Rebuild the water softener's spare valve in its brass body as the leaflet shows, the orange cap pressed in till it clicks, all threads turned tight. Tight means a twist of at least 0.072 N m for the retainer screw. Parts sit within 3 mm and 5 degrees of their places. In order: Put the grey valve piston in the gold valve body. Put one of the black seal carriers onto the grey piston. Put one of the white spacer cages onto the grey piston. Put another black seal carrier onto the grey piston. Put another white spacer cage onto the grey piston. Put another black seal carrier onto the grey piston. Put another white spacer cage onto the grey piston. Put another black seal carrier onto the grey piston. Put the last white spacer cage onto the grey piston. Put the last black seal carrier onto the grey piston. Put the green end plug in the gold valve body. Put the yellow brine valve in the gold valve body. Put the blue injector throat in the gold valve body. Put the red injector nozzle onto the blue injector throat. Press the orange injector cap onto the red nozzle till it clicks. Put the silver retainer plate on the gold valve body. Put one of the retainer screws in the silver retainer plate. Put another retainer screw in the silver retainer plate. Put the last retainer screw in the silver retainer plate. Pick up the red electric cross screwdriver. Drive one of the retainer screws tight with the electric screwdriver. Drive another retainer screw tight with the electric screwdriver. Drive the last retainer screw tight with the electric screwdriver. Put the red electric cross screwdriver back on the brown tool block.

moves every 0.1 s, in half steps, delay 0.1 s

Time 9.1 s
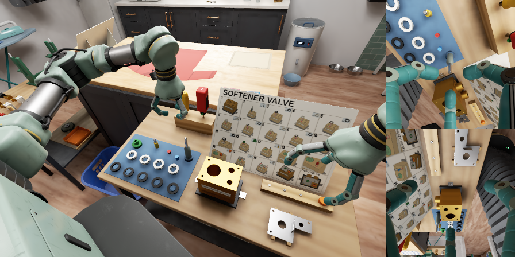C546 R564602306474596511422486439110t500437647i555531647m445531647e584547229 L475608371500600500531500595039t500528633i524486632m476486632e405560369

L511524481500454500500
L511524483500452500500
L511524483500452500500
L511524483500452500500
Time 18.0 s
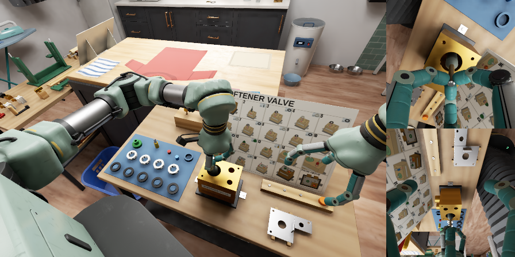C546 R564602306474596511422486439110t500437647i555531647m445531647e584547229 L506624330499600498439501580004t500512632i509495632m493496632e445575362

L496532498
L498524498
L498516498
hold
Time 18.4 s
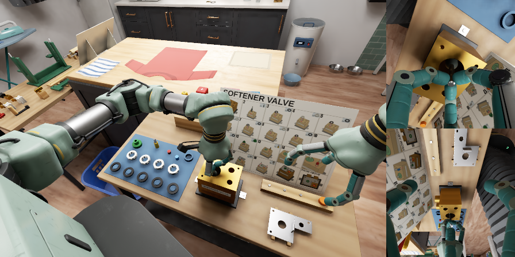C546 R564602306474596511422486439110t500437647i555531647m445531647e584547229 L506630330499600499439501579004t500512632i509495632m493496632e444580361

hold
Lt500493495i491508491m508504494
Lt500498498i497503497m503502498
Lt500501500i501500500m499500500
Lt500502500i502499500m498499500
Lt500503500i503498500m497498500
L496494500t500504500i504498500m496498500
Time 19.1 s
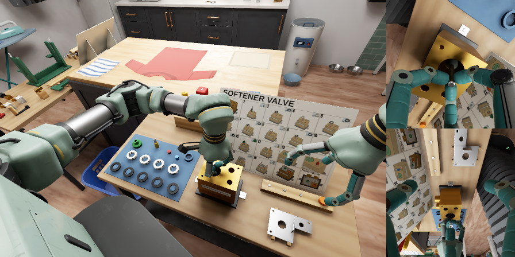C546 R564602306474596511422486439110t500437647i555531647m445531647e584547229 L506630330499600499439501579008t500514632i510494632m491495632e444581361

L496474500t500512500i511494500m488493500
L492454500t500518502i517490502m482489502
L482442497500502500500t500515503i515491503m483490503
L470446496
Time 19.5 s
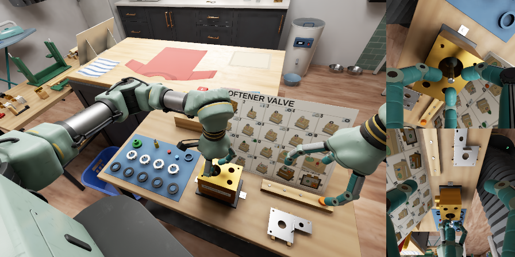C546 R564602306474596511422486439110t500437647i555531647m445531647e584547229 L506626330499600499439501579037t500529633i522487633m478487633e444579362

L460462496t500503501
L452480495500502500500
L438494494500504500500
L426502494500504500500
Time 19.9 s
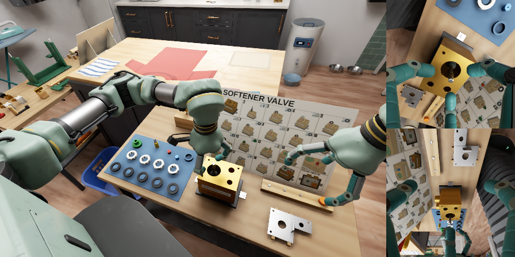C546 R564602306474596511422486439110t500437647i555531647m445531647e584547229 L500621329499600499440501580051t500534635i529483635m471483634e441575364

L428506494500504500500
L438510494500504500500
L442520495500504500500
L442530495500504500500
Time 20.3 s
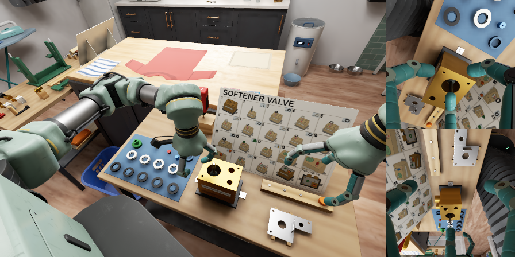C546 R564602306474596511422486439110t500437647i555531647m445531647e584547229 L488622329500600499443501582052t500534635i529483635m471483634e432576366

L446534495502504500500
L452534495
L450538495502504500500
L444546493500504500500
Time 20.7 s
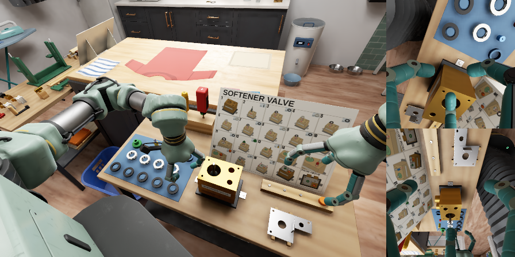C546 R564602306474596511422486439110t500437647i555531647m445531647e584547229 L480628328500600500444500583052t500534635i529483635m471483634e424580367

L444550495500504500500
L450550493500504500500
L462550496
L474554497
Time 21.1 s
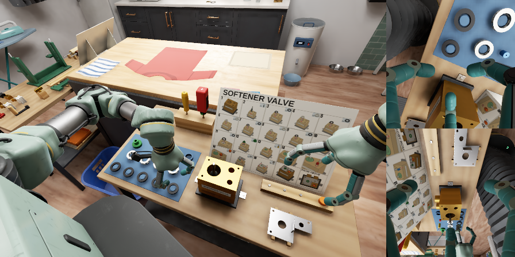C546 R564602306474596511422486439110t500437647i555531647m445531647e584547229 L471636327500600500446500584052t500534635i529483635m471483634e415585366

L484562499
L492570498
L496568498
L498558498
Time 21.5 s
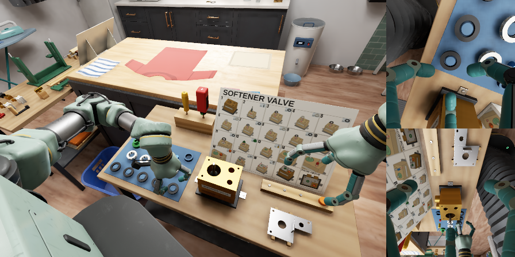C546 R564602306474596511422486439110t500437647i555531647m445531647e584547229 L469647327500600500446500584052t500534635i529483635m471483635e410591364

L500536498502502498500
L498516498
L498504498
hold
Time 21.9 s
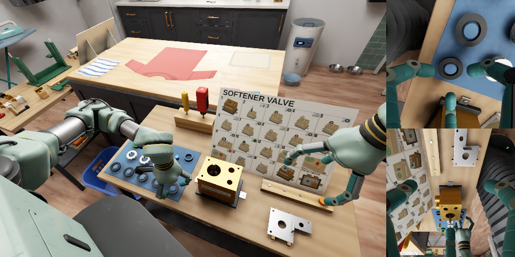C546 R564602306474596511422486439110t500437647i555531647m445531647e584547229 L469654327500600500447500585052t500534635i529483635m471483635e408595362

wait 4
L500496498
hold
hold
L498512498
L498528498
L496540496
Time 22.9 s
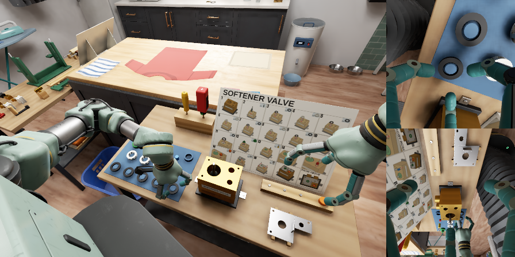C546 R564602306474596511422486439110t500437647i555531647m445531647e584547229 L469654327500600501447500585052t500534635i529483635m471483635e408596362

L496538496
L496526496
hold
hold
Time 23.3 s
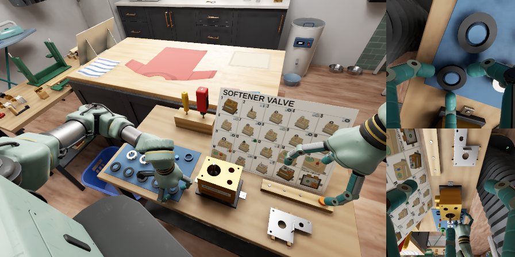C546 R564602306474596511422486439110t500437647i555531647m445531647e584547229 L468661327500600500447500585052t500534635i529483635m471483635e407599360

hold
Lt500494498i497502498m504502498
Lt500487498i490506498m511506498
Lt500488498
Lt500496499i494503499m505503499
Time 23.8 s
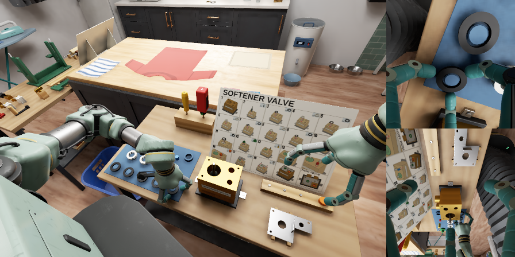C546 R564602306474596511422486439110t500437647i555531647m445531647e584547229 L468661327500600501447500585043t500528634i526485634m474485633e407600360

Lt500506499i497502497
Lt500503499i495503496m505503497
Lt500499498i492505495m508504495
Lt500496498i494503497m507504496
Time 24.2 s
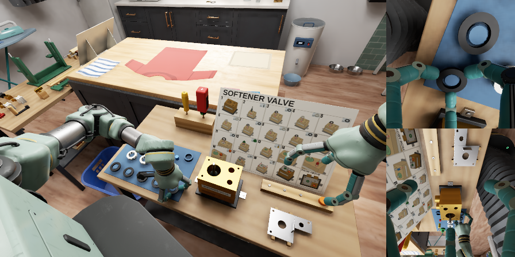C546 R564602306474596511422486439110t500437647i555531647m445531647e584547229 L468661327500600501447500585039t500530634i523487633m477487633e407600360

L498494498
L498476498t500496498m505503497
L498456498
L500436500t500498499i497501499m503502498
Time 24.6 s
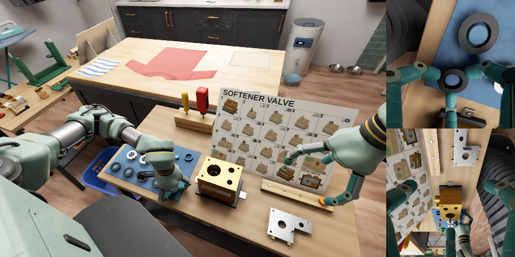C546 R564602306474596511422486439110t500437647i555531647m445531647e584547229 L468660326500600500447500585037t500530633i522488632m478488632e407599361

L500426500i498501499
L500418498
L502418498i497502499m504503498
L508424498500498500500t500497499m504504498
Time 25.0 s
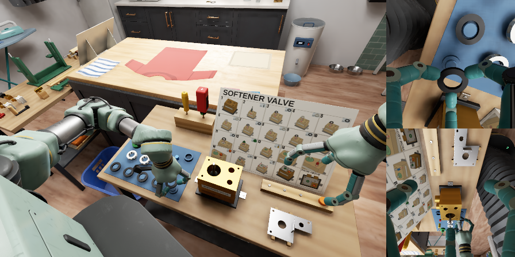C546 R564602306474596511422486439110t500437647i555531647m445531647e584547229 L469649327500600501447500585038t500530633i523488632m477488632e409593363

L516432499t500496499i495503498m505504497
L526444499
L536450500498498500500
L548450503498496500500t500498499i498501499m503503499
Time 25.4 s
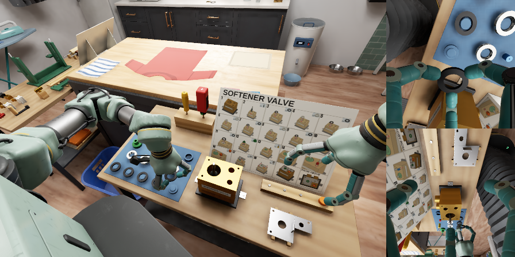C546 R564602306474596511422486439110t500437647i555531647m445531647e584547229 L471637327500600501446500584038t500530633i522489632m477488632e413587366

L558446501500494500500
L554452503
L548460501500496500500t500497499i498502499
L552462501500496500500t500496499i497502499m504504498
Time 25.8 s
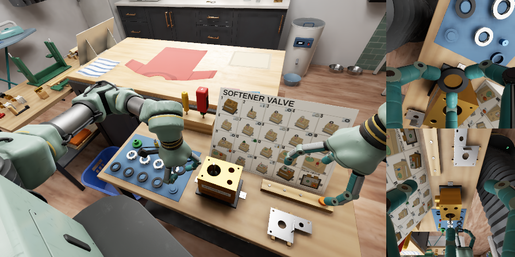C546 R564602306474596511422486439110t500437647i555531647m445531647e584547229 L480629327500600500444500583038t500530633i522489632m477489632e423582366

L566460502500494500500t500496498i496503498m505504497
L584458505t500495498
L592462505500494500500
L580470503m505504497
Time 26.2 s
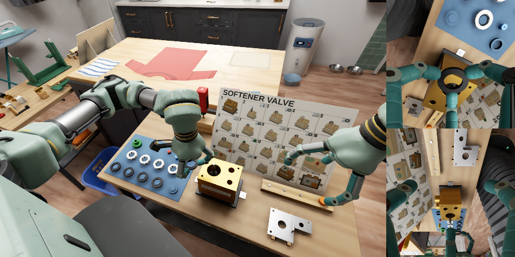C546 R564602306474596511422486439110t500437647i555531647m445531647e584547229 L490623328500600500442500581038t500530633i522489632m477489632e433577365

L562480502500496498500t500497499i499501500m503502499
L546494501
L540508502
L528528502500498498500i497502498m504503498
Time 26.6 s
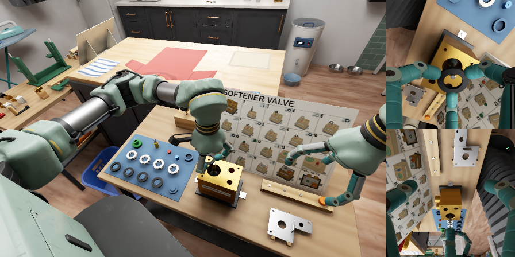C546 R565602306474596511422486439110t500437647i555531647m445531647e584547229 L503619329500600500440500580038t500530633i523489633m477489632e443574363

L516546501t500496498m504504497
L504558500t500495498i496503497m505505497
L500560500i496503498
L496556500t500497499i498501500m503502499
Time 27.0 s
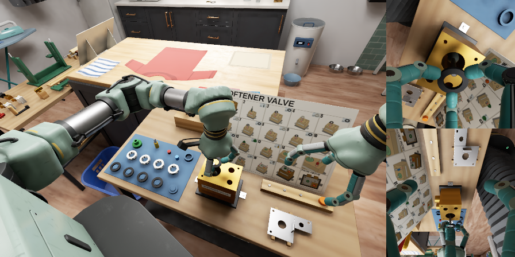C546 R564602306474596511422486439110t500437647i555531647m445531647e584547229 L507626329500600500440500580038t500530633i523489632m477489632e446578361

L496548500
L496530500
Li498502499
hold
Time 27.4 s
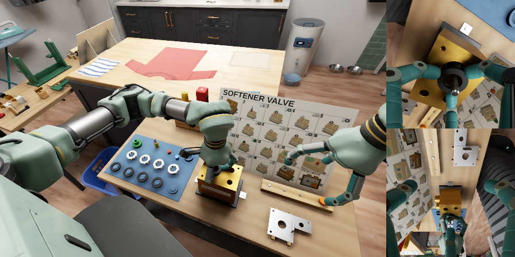C546 R564602306474596511422486439110t500437647i555531647m445531647e584547229 L507635329500600500439500580038t500530633i523489633m477488632e444584360

hold
L498498498
hold
L496498500
L494500500
L492500502
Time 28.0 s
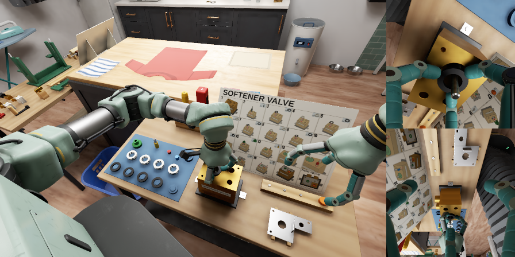C546 R564602306474596511422486439110t500437647i555531647m445531647e584547229 L507635329501600500439500580038t500530633i523489633m477488632e444584360

hold
hold
Lt500496498i497502498m504504498
Li496503498m504505497
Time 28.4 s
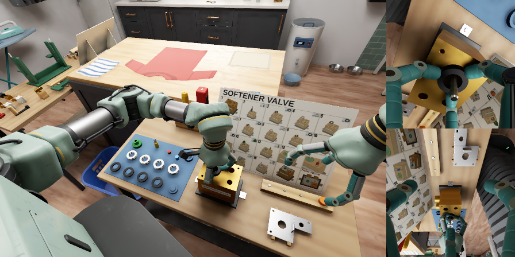C546 R564602306474596511422486439110t500437647i555531647m445531647e584547229 L507635329501600500439500580038t500530633i523489633m477488632e444585361

Li497502498
L498498498t500498500i499501500m502502499
L498496498t500500501i500500501m500499500
Lt500502500i502499500m499499500
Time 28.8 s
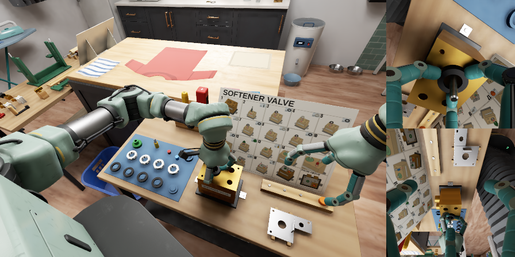C546 R564602306474596511422486439110t500437647i555531647m445531647e584547229 L507636329501600500439500580038t500530633i523489632m477489632e444585361

L498498500t500503500i503498500m498498500
Lt500504501i504498500m497498500
Lt500504502i506496502m495497502
L496486500t500504503i505495503m496497503
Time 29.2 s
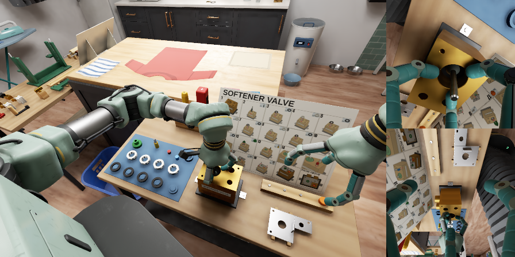C546 R564602306474596511422486439110t500437647i555531647m445531647e584547229 L507635329501600500439500580044t500533633i526488633m474486632e444584360

L496466498
L494442500i503496502m499498501
L492420502500500500500t500498499i500499500
L484422505t500498499
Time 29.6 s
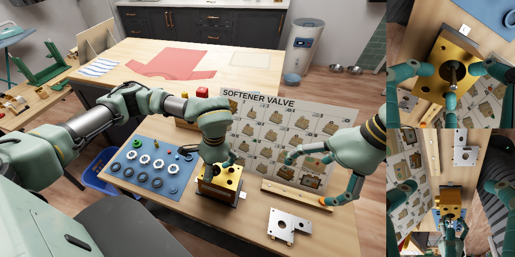C546 R564602306474596511422486439110t500437647i555531647m445531647e584547229 L506630329501600500439500580053t500536636i530483636m471484635e444582361

L475442509
L461470514500502502500
L449488521
L443498525500504500500e447506515
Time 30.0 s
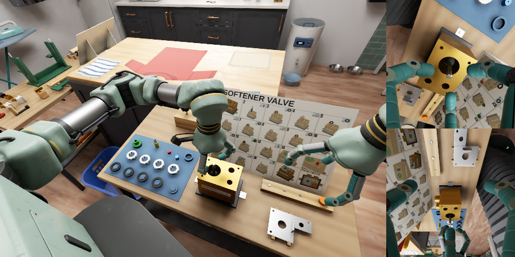C546 R564602306474596511422486439110t500437647i555531647m445531647e584547229 L502621331500600500440500580052t500534635i530483635m471483635e442575363

L444504525
L447514521500504500500
L447522521
L449530519
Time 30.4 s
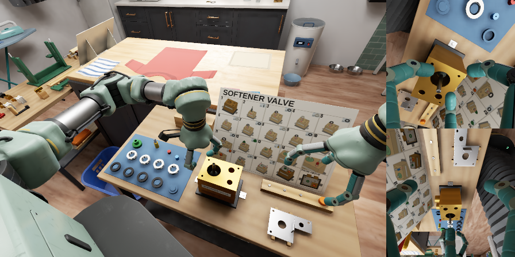C546 R564602306474596511422486439110t500437647i555531647m445531647e584547229 L493622335500600500441500581052t500534635i530483635m471483635e433576366

L455532517500502500500
L457534516
L455540517500504500500
L447554521500504500500
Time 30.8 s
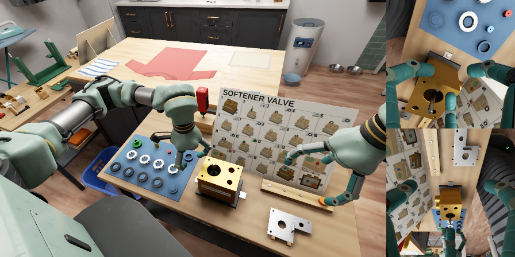C546 R564602306474596511422486439110t500437647i555531647m445531647e584547229 L486628338500600500442500582052t500534635i530483635m471483635e423579367

L436574526500506500500
L430590530
L428596530500506500500
L434588526
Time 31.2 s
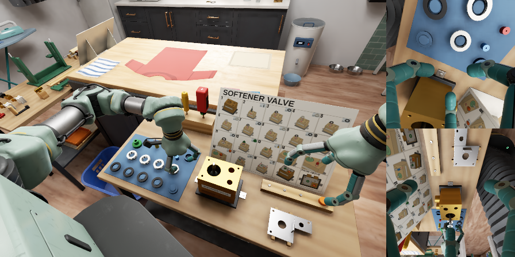C546 R564602306474596511422486439110t500437647i555531647m445531647e584547229 L475641343500600500445500583052t500534635i530483635m471483635e411585366

L449570519502504500500
L467546512
hold
L494506500500500500500
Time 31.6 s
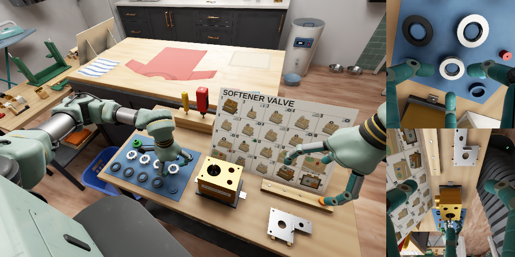C546 R564602306474596511422486439110t500437647i555531647m445531647e584547229 L467653346500600500447500585052t500534635i530483635m471483635e400590363

hold
hold
hold
L500510498
L502524498
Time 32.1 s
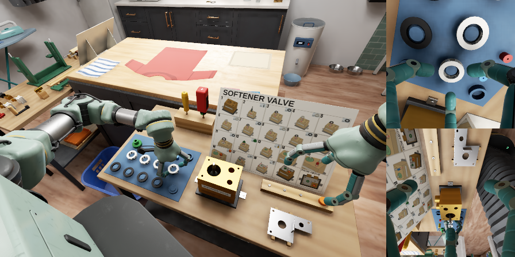C546 R564602306474596511422486439110t500437647i555531647m445531647e584547229 L467653346500600500447500585052t500534635i530483635m471483635e399591363

L502534498
L502534498
L500522498
hold
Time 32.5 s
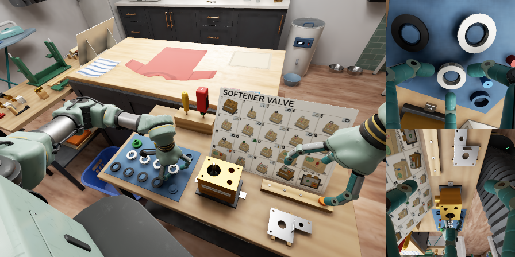C546 R564602306474596511422486439110t500437647i555531647m445531647e584547229 L467659346500600500447500585052t500534635i530483635m471483635e399593362

hold
hold
Lt500496498i496502498m503502498
Lt500488498i489506498m510506498
Li490506498
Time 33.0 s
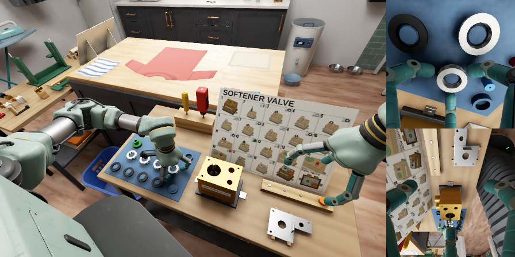C546 R564602306474596511422486439110t500437647i555531647m445531647e584547229 L467660346500600500447500585048t500532634i528484634m472484634e399594362

L498498500i494503499m506503499
Lt500506501i498501498m502501498
Lt500504499i495503496m505503496
Lt500501498i492505494m508505494
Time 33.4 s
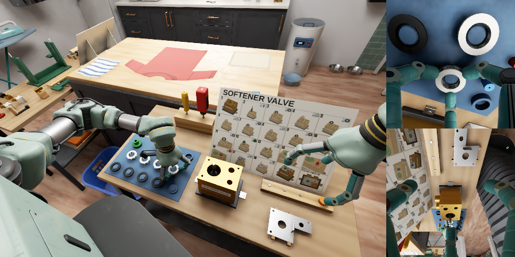C546 R564602306474596511422486439110t500437647i555531647m445531647e584547229 L467660347500600500447500585039t500528634i523487634m476487634e399594362

Lt500497498
L500494498i494502497m507503497
L502478496i494502498m506503498
L506456494
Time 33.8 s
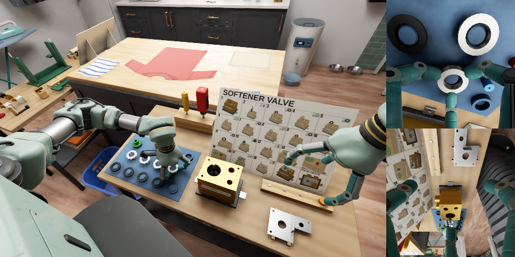C546 R564602306474596511422486439110t500437647i555531647m445531647e584547229 L467660347500600500447500585037t500530633i522489631m478488632e399594362

L519430489
L535412482500498500500
L556400475500496500500
L568396468500494500500i495502498
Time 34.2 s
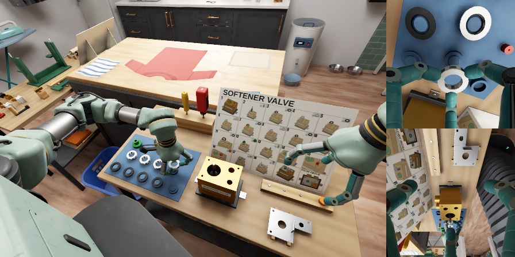C546 R564602306474596511422486439110t500437647i555531647m445531647e584547229 L471648345500600500446500584037t500530633i521489632m478488632e402590364

L574400464500494500500
L572408464
L562428469500496500500
L547446477500496500500m506503497
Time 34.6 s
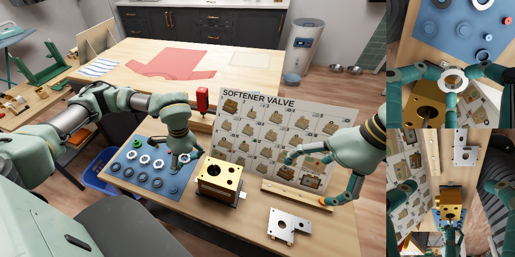C546 R564602306474596511422486439110t500437647i555531647m445531647e584547229 L483632340500600500444500583037t500530633i522489632m478488632e417583367

L541458478
L545460477500496500500
L562458469500496500500m505504497
L574456466500496500500
